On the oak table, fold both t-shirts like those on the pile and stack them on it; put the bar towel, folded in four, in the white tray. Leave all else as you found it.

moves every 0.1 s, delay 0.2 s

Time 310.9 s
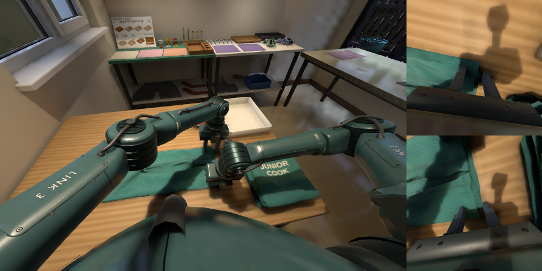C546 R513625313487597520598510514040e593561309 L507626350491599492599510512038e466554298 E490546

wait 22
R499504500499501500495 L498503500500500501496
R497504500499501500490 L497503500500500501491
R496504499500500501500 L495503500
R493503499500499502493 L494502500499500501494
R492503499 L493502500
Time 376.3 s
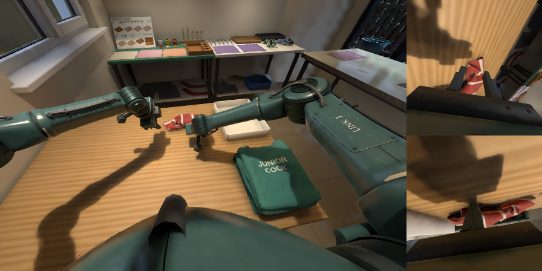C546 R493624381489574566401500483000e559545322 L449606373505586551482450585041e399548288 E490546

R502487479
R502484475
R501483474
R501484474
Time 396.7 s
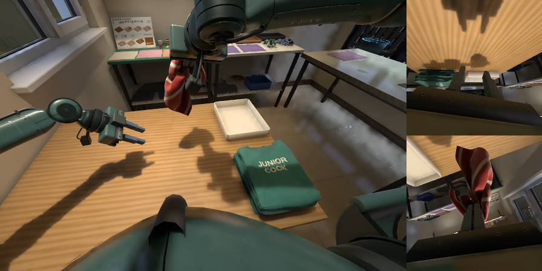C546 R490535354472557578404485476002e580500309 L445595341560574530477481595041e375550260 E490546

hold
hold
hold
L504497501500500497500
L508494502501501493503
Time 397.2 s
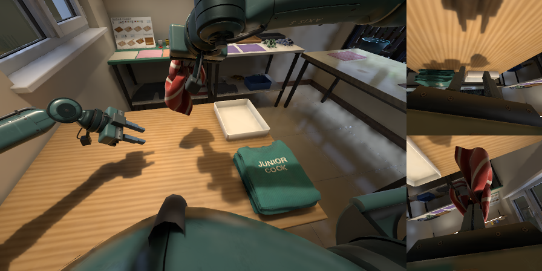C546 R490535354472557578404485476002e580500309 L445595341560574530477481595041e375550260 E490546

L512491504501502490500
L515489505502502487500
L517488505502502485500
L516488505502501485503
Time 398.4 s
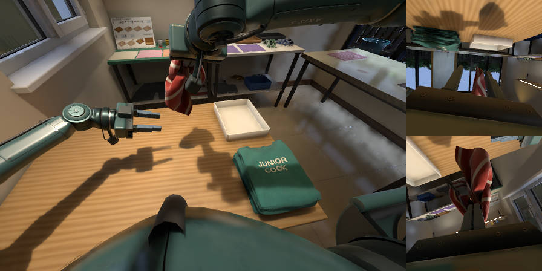C546 R490535354472557578404485476002e580500309 L463582346590532529474487596050e380564263 E490546

hold
L499500500
hold
L500500500500500499500
R500497497 L502499499500501496500
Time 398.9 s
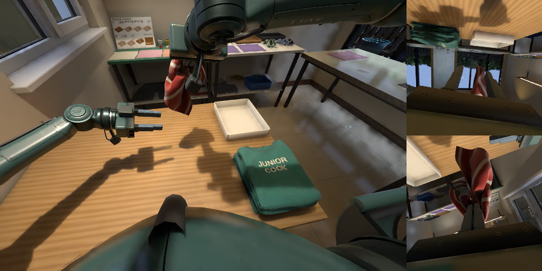C546 R490535354472557578404485476002e580500309 L463581346591530529474487596050e381565263 E490546

R500495495 L504497497500502493500
R500492492 L507495496501502489500
R500489490 L508493495501502485500
R500488488 L508493494501503484500
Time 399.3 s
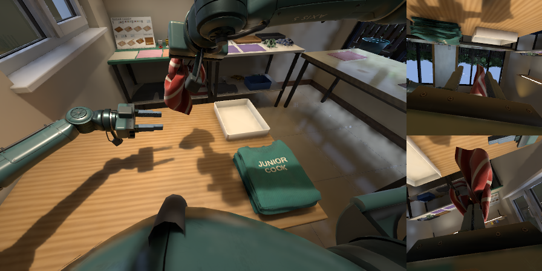C546 R490534352472557578404485476002e580500309 L465580346593523528474488596050e382567263 E490546

R500489488 L507493494502503484500e515528495
R500489489 L507493495502503484500e519531494
R500488489 L507493495501503484500e522531495
R500488488 L507492494501503483500e524529495
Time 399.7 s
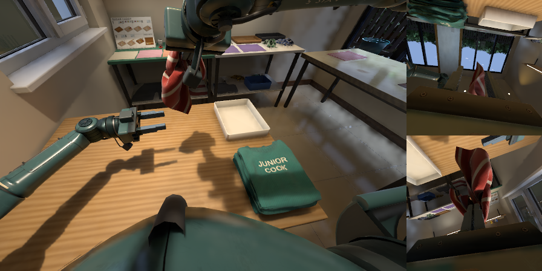C546 R490529347472556578404485476002e580497307 L468577343597499524476492597050e386577261 E490546

R501489489 L506493494501502483500e526528495
R501489489 L506493495501502484500e527527495
R500488489 L506493495501503484500e529525496
R500489488 L505493494501503484500e531522496
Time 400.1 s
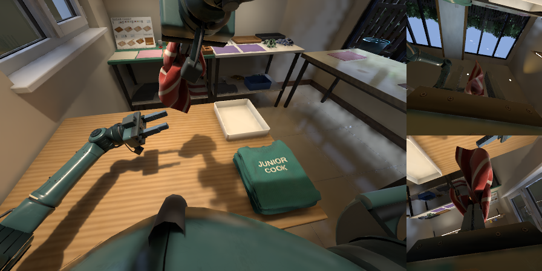C546 R491524342472556578404486476002e580494305 L471574341595474520479496598050e397590258 E490546

R500489489 L505494494501503484500e532520496
R500491491 L505495495501502487500e527515497
R500494494 L503496497501501491500e519510498
R500496497 L501498499501501495500
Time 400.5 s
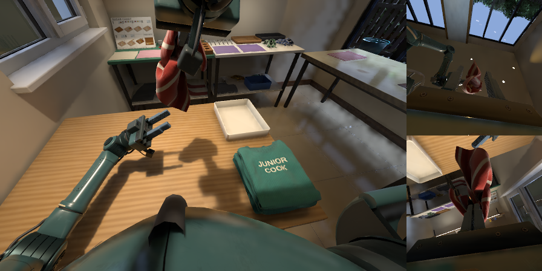C546 R491519337472556578404486476002e580491302 L474571338586452515483500598050e410600257 E490546

hold
hold
hold
hold
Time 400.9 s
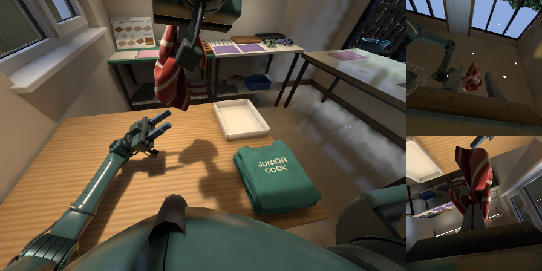C546 R491518336472556578404486476002e580490301 L474570338583446514483500599050e415603256 E490546

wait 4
L504498500
L508495500500500500497e508503500
L512493501e514505501
L515491501e516505502
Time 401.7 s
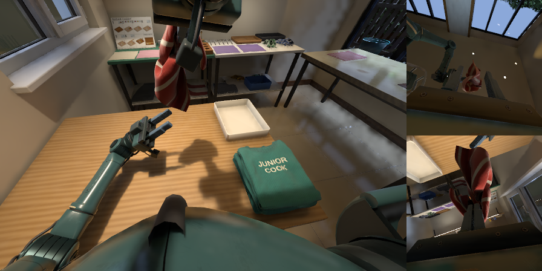C546 R491518336472556578404486476002e580490302 L475570338584447514484500599050e416603256 E490546

R500500500 L516489501e513503503
L514488502
L513487502
L512487502
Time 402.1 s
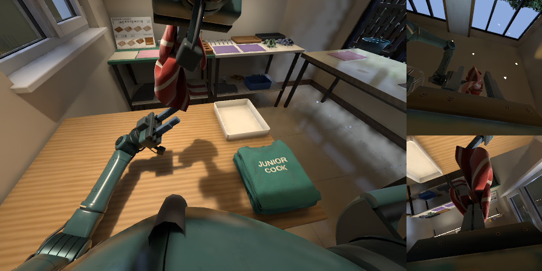C546 R491518336472556578404486476002e580490302 L482566338583447514483500599047e421604257 E490546

L509488502499500500497
L507491501
L504496500500500500500
hold
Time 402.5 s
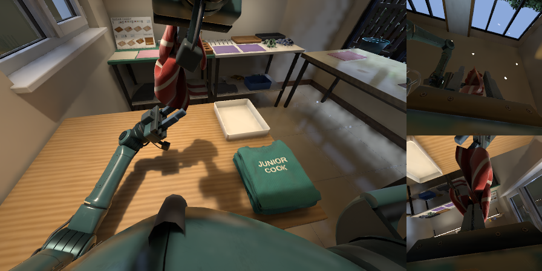C546 R491518336472556578404486476002e580490302 L486560339583447514484500599044e423604260 E490546

hold
hold
hold
L500500500500500500491
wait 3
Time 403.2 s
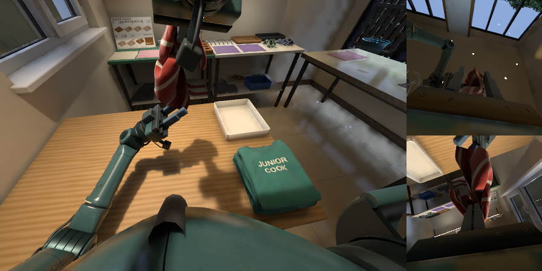C546 R491518336472556578404486476002e580490302 L487560339583447514483500599040e424604260 E490546

L500500500500500500490
hold
hold
hold
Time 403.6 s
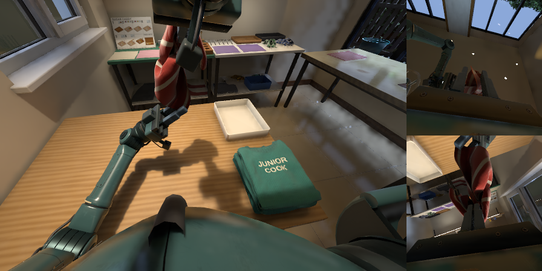C546 R491518336472556578404486476002e580490302 L487560339583447514483500599026e424604260 E490546

L500500500500500500490
hold
hold
hold
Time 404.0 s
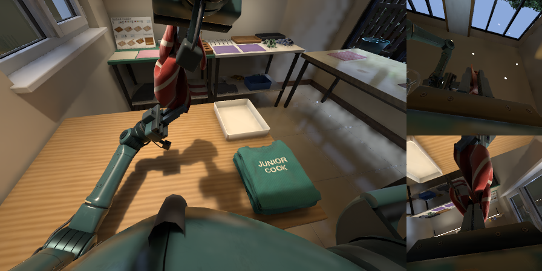C546 R491518336472556578404486476002e580490302 L487560339583447514484500599014e424604260 E490546

L500500500500500500493
L500500500500500500493
L500500500500500500495
hold
hold
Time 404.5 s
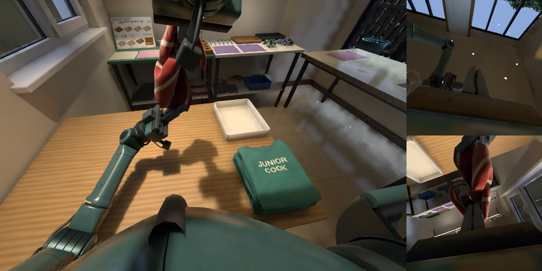C546 R491518336472556578404486476002e580490302 L487560339583447514483500599005e424604260 E490546

hold
hold
hold
hold
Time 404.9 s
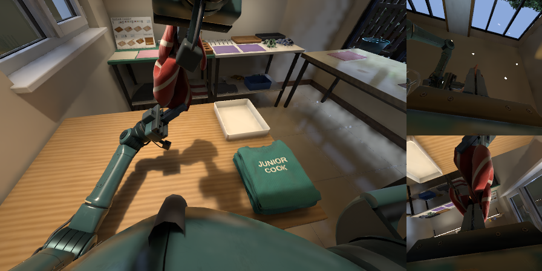C546 R491518336472556578404486476002e580490302 L487560339583447514484500599002e424604260 E490546

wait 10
R501501501 L492496499499500503500
R503502501 L483491497499500507500
R505503502 L474485496499500511500
R506504503 L469480495498500514500
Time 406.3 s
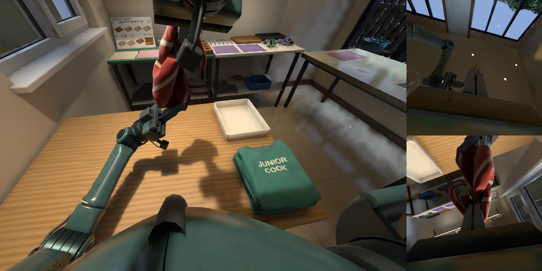C546 R491518336472556578404485476002e580490302 L485558339585450514483500599002e422603260 E490546

R506505503 L470477495497500515500e453472502
R506505503 L473475496498500515500
R507506503 L478474497498500515500
R507507502500500501500 L483473498498499515500
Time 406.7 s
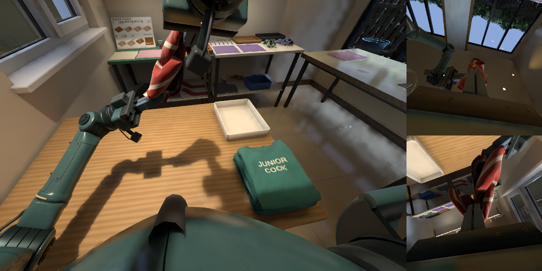C546 R494520337472556578404486476002e583492302 L472550337594469516483500599002e405595260 E490546

R506508502 L487471498499498514500
R506508503500499501500 L489469499500497513500
R506509503 L491466499501497513500
R506510503500500501500e508505498 L492465500501497514500e483459511
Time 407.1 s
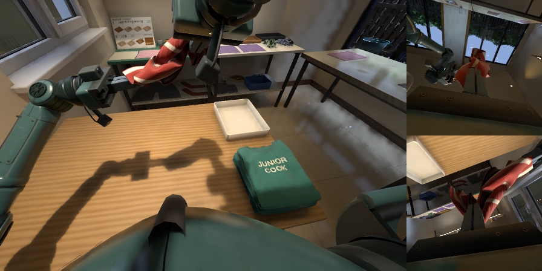C546 R496523338471556578404485476002e586494302 L464537336598491519481498598002e391580263 E490546

R505512502500499501500 L493463500501496514500
R506511502500499501500 L494462500501496513500
R505509502 L497468500501497511500
R503507501499500501510 L498477500500498508500
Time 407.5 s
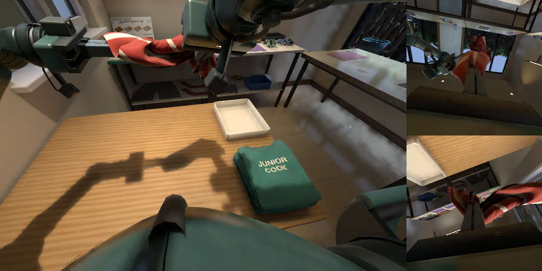C546 R499527340470556577405483475002e590496302 L461521336597511524477493597002e384563268 E490546

R502505501 L499487501500499504500
R501503500498500500532 L500493501
R501502499496499499500 L500496501500500501500
R501502499495499499529 L499495501500500502500
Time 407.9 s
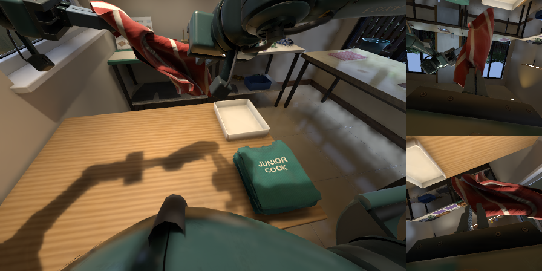C546 R500530340469556577405482475016e592499302 L460512336594521526476490596002e383552273 E490546

R502502500495500499500 L500496501500500502500
R502502500496500500500 L501497501
R503504499496501502500 L501497501500499502500
R505506499495501504500 L501497501500499503500
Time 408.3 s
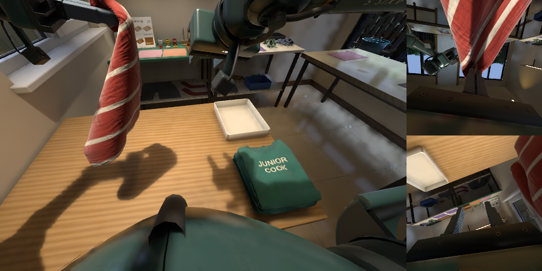C546 R501531340469562572405482475050e592499302 L460510337594523526476490596002e384549274 E490546

R508509498492502508500 L501495501500499503500
R510512497489503510500 L501494501500499504500
R511513497489503511500 L502494502500499505500
R511512497489503511500 L502494502500499505500
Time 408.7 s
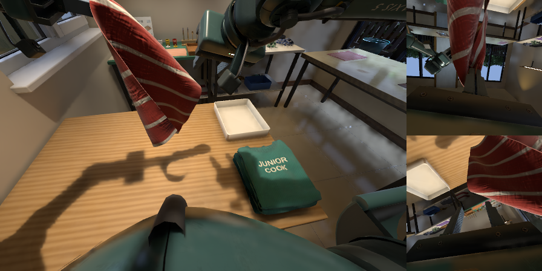C546 R504534339465566567406471480050e596502302 L460508337592527527475489596002e384547275 E490546

R511512498488503511500 L501493502501499504500
R511513498489503510500 L501493502501499504500
R511513497489503510500 L501494502500499504500
R511512497488503511500 L502493502500499505500
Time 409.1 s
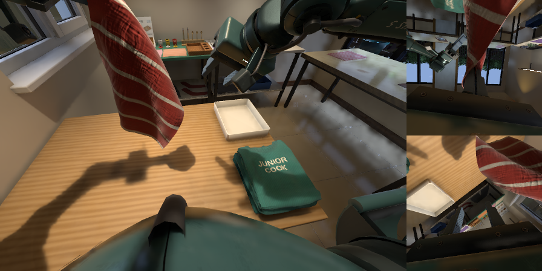C546 R508540338457570556412453491050e605510299 L461506338590533529475487596002e385542277 E490546

R511512497488504511500e517513487 L501493502500498505500
R511512497489504511500 L501493502500498505500
R510511497489503511500 L501494501500499504500
R510511498489503510500 L502494502501499504500
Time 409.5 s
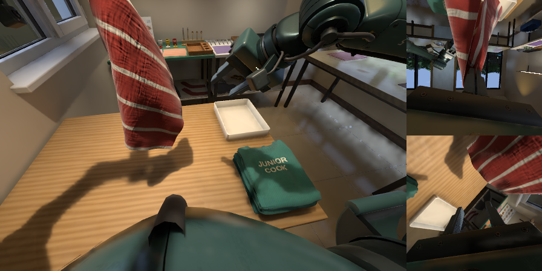C546 R513545336448571546421439505050e612517294 L461503339587540530474485595002e387537279 E490546

R509509499491502508500 L501495502501499504500
R506506499494501506500 L500496501
R503503499497501503500 L500498501500500501500
hold
